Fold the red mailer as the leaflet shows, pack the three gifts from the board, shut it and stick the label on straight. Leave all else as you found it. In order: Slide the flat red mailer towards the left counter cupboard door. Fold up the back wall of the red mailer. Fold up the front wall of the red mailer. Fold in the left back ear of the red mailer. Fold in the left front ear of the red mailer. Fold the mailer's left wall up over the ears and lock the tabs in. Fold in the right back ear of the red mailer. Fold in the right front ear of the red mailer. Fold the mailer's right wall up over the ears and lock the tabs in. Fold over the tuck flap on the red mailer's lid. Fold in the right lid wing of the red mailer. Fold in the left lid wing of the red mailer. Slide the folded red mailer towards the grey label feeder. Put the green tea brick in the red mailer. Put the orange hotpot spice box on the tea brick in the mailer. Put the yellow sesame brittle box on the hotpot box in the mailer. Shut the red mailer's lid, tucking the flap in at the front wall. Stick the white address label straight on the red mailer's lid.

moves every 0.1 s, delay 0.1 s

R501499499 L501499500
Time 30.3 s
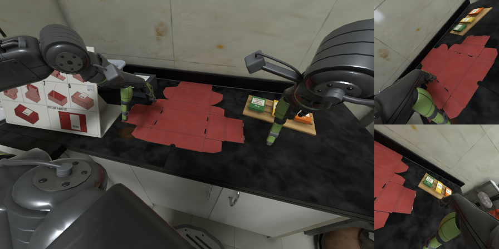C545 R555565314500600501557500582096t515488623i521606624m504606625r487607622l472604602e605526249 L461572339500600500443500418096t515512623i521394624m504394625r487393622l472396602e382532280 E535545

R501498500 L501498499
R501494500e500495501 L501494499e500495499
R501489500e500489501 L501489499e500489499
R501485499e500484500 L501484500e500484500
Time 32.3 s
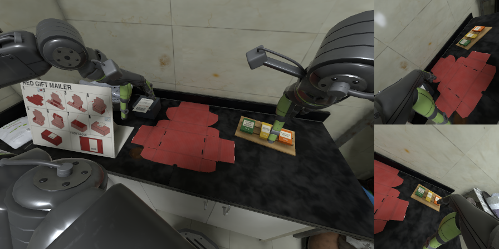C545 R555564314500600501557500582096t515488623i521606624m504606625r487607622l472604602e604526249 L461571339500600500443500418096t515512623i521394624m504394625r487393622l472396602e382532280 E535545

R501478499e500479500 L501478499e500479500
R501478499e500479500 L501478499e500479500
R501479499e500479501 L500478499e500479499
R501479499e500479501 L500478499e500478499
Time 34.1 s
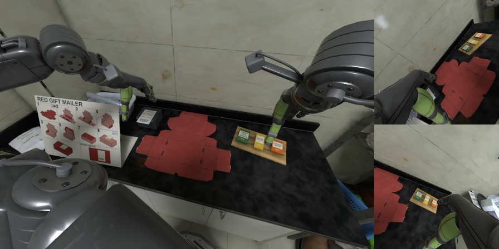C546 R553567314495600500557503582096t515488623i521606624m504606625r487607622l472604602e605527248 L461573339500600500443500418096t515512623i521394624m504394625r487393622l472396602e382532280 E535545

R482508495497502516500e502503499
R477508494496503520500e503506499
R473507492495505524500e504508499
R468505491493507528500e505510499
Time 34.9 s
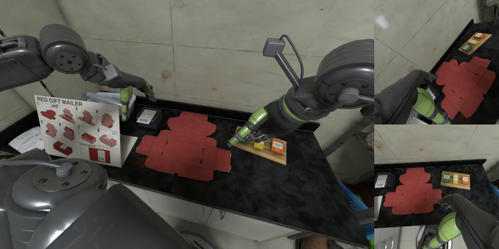C546 R526570308427568492549559564096t515488623i521606624m504606625r487607622l472604602e609534247 L461572339500600500443500418096t515512623i521394624m504394625r487393622l472396602e382532280 E535545

R468475496481519542500e508514495
R473468501477522545500e508514494
R481463507473524546500e507516495
R491460514469525547500e507516494
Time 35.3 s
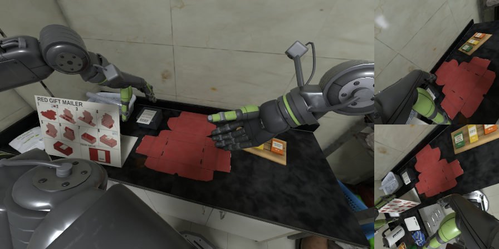C545 R512556309401510507512595530096t515488623i521606624m504606625r487607622l472604602e612540244 L461573339500600500443500418096t515512623i521394624m504394625r487393622l472396602e382532280 E535545

R502458522466526548500e507517494
R515462529463527549500e507517493
R528469535460528550500e507518492
R540481539458528550500e506517492
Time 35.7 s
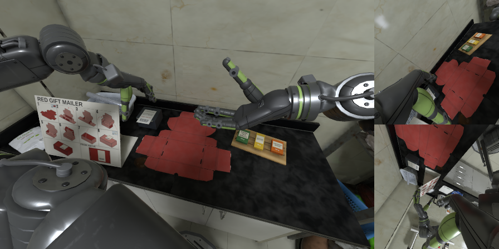C545 R516538322426459553446583488096t515488623i521606624m504606625r487607622l472604602e615547241 L461573339500600500443500418096t515512623i521394624m504394625r487393622l472396602e382532280 E535545

R550493541457527551500e506517491
R558507540456527551500
R563523536455528551500
R564537527457529550500
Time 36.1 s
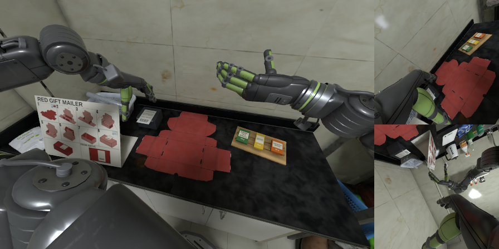C545 R541538341487477597401510490096t515488623i521606624m504606625r487607622l472604602e618554237 L461573339500600500443500418096t515512623i521394624m504394625r487393622l472396602e382532280 E535545

R564548516459530547500
R561556505461530544500
R555560494464530540500
R549561484466530536500
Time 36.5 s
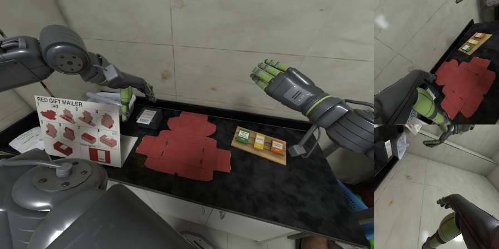C546 R569563347525542587423453544096t515488623i521606624m504606625r487607622l472604602e620561231 L461573339500600500443500418096t515512623i521394624m504394625r487393622l472396602e382532280 E535545

R542560475469530532500
R535558468470529529500e504509486
R528555462471528526500
R522549458473527523500
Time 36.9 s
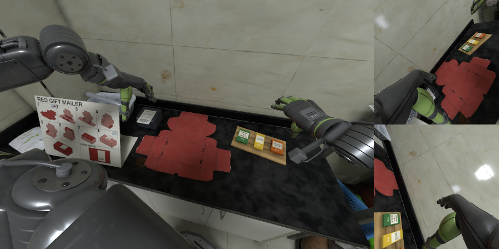C545 R586591334523586545476460589096t515488623i521606624m504606625r487607622l472604602e621565225 L460573339500600500443500418096t515512623i521394624m504394625r487393622l472396602e381532280 E535545

R517544456475525519500
R512537456476523516500
R508531457478521514500
R506526459480519511500
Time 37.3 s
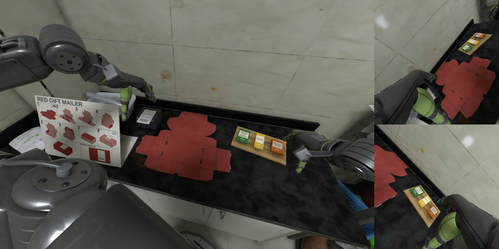C545 R592610314504600505519495598096t515488623i521606624m504606625r487607622l472604602e622568219 L460572339500600500443500418096t515512623i521394624m504394625r487393622l472396602e381532280 E535545

R504521462482516509500e500507492
R502516467484513507500
R501512471486511506500
R501509476489509504500
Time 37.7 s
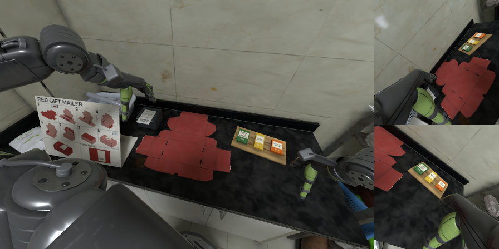C545 R592619298489597480540523589096t515488623i521606624m504606625r487607622l472604602e623570216 L460573339500600500443500418096t515512623i521394624m504394625r487393622l472396602e381532280 E535545

R500506482492507503500
R500503488494504502500
R500501494497502501500
hold
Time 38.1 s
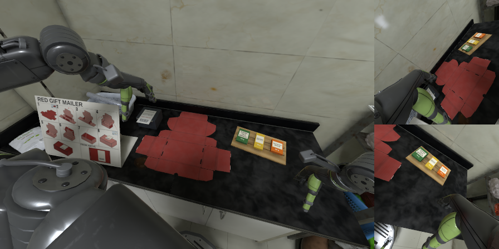C545 R592622291483594470546534582096t515488623i521606624m504606625r487607622l472604602e623570215 L460573339500600500443500418096t515512623i521394624m504394625r487393622l472396602e381532280 E535545

R500499499
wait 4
R501499498
hold
hold
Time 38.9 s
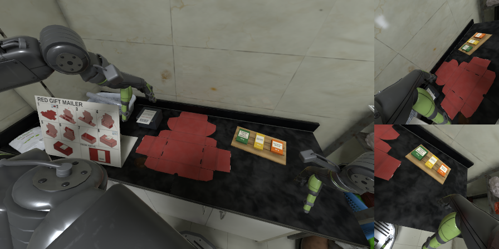C545 R593622291483594470547534581096t515488623i521606624m504606625r487607622l472604602e623570214 L460573339500600500443500418096t515512623i521394624m504394625r487393622l472396602e381532280 E535545

hold
L507505499494505498500
L514510500488510496500
L517513502486512495500
